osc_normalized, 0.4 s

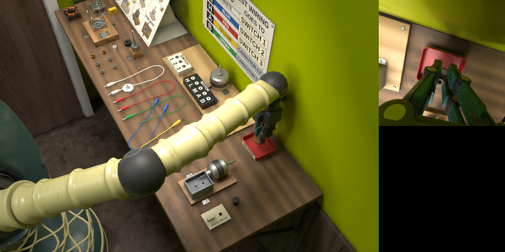R 942 -189 85, -1 -1 -100, 19 -98 1, 12. Camera 473 -914 1246, 17 57 -80, 95 -31 -2

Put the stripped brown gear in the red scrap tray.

[-0.011, -0.003, -0.161, 0.000, 0.000, 0.000, 1.00]
